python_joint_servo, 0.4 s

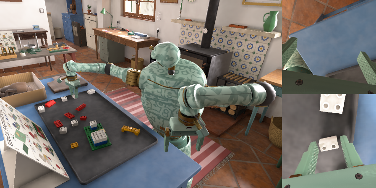R joints 126 120 -92 99 131 -129 36, 269 -656 28, 0 0 -100, -20 -98 0, 41. L joints 148 36 -112 92 -96 111 -133, 567 196 183, 1 0 -100, 53 -85 1, 110. Torso joints 130. Base. Camera 1105 281 664, -80 -39 -46, -46 89 4
right.servo_j([2.198, 2.097, -1.599, 1.735, 2.278, -2.258, 0.636])
right.gripper.move(0.041)
left.servo_j([2.589, 0.624, -1.954, 1.598, -1.677, 1.934, -2.329])
left.gripper.move(0.110)
torso.move(0.130)
base.move(0.000, 0.000, 0.000)

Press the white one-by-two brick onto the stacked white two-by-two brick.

right.servo_j([2.200, 2.099, -1.609, 1.735, 2.266, -2.245, 0.635])
right.gripper.move(0.001)
